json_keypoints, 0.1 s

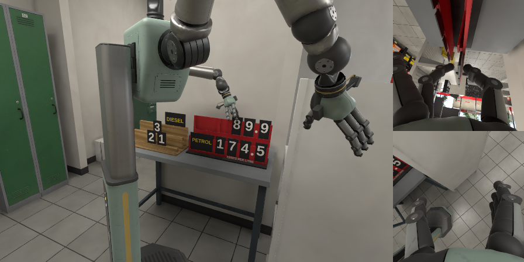R 354 -563 382, 58 8 -81, 0 -100 -10, 126, tips 0 -75 145, 23 74 147, 0 74 147, -23 74 147. L 640 140 257, 22 -50 -84, 84 54 -10, 18, tips 0 19 144, 23 -100 131, 0 -17 146, -23 -99 132. Base. Camera -238 -831 529, 49 82 -28, 86 -50 4
{"right": {"points": [284.8, -572.5, 479.4, 354.6, -490.3, 389.4, 354.4, -635.7, 375.0], "thumb": [0.0, -75.3, 145.1], "index": [23.0, 73.6, 146.7], "middle": [0.0, 73.6, 146.7], "ring": [-23.0, 73.6, 146.7]}, "left": {"points": [613.9, 200.0, 356.9, 656.2, 149.7, 254.7, 624.8, 129.5, 258.6], "thumb": [0.0, 18.6, 144.3], "index": [23.0, -99.8, 131.4], "middle": [0.0, -16.6, 146.4], "ring": [-23.0, -99.3, 131.9]}, "base": [0.0, 0.0, 0.000]}

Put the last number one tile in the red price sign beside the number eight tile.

{"right": {"points": [284.9, -572.6, 479.3, 354.6, -490.3, 389.3, 354.5, -635.7, 374.9]}, "left": {"points": [611.7, 202.6, 370.0, 654.1, 152.4, 267.9, 622.5, 132.1, 271.7], "thumb": [0.0, 18.3, 144.2], "index": [23.0, -102.8, 129.4], "middle": [0.0, -16.3, 146.5], "ring": [-23.0, -101.6, 129.9]}, "base": [0.1, 0.0, 0.000]}
